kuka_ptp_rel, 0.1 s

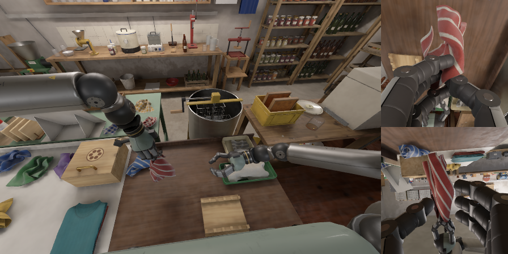R joints 67 71 -108 109 -12 40 -49, 406 -150 200, 0 94 -34, -100 0 0, 26, tips 0 -23 144, 23 21 146, 0 21 146, -23 21 146. L joints 110 41 -102 126 -70 14 -3, 427 106 325, -1 -20 -98, 100 0 -1, 0, tips 0 5 145, 23 3 144, 0 -10 149, -23 6 144. Torso joints 852. Base. Camera 134 -10 779, 68 -7 -73, -11 -99 0

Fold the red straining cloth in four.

R: PTP_REL {A1 -1.08, A2 0.19, A3 0.24, A4 0.39, A5 1.75, A6 -0.48, A7 0.56}
R: GRIP(29.3)
R: SET_thumb({thumb_x 0.0, thumb_y -1.7, thumb_z 0.0})
R: SET_index({index_x 0.0, index_y 1.1, index_z 0.0})
R: SET_middle({middle_x 0.0, middle_y 1.1, middle_z 0.0})
R: SET_ring({ring_x 0.0, ring_y 1.1, ring_z 0.0})
L: PTP_REL {A1 0.21, A2 0.05, A3 0.29, A4 0.34, A5 -0.14, A6 -0.18, A7 1.31}
